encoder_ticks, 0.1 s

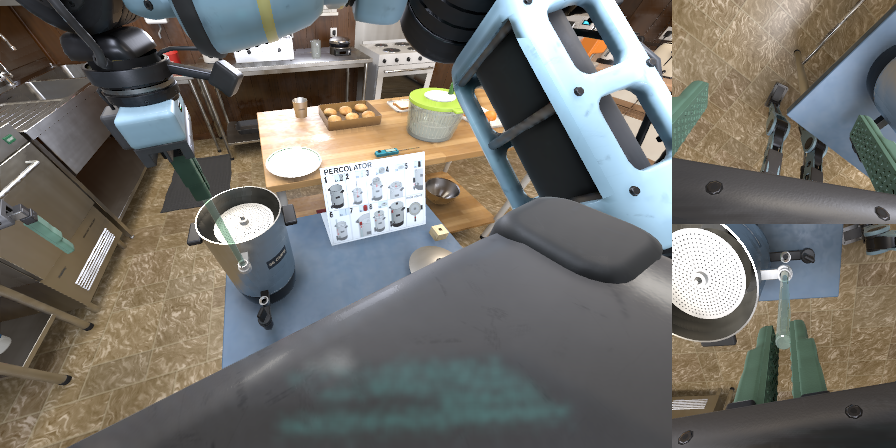R joints 134 6 -103 83 -55 87 -17, 406 24 515, 1 -1 -100, -100 2 -1, 11. L joints 118 52 -105 90 -77 92 -125, 485 331 411, -1 0 -100, 31 -95 0, 110. Torso joints 514. Base. Head -27 47. Camera 88 -36 718, 60 -30 -74, -45 -89 0
3570,2120,874,2997,1423,3037,1856,11,3396,2634,855,3075,1172,3090,626,110,514,0,0,2048,1743,2588

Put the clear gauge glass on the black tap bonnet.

3566,2121,872,3003,1419,3030,1859,8,3396,2634,855,3075,1172,3089,626,110,514,0,0,2048,1743,2588
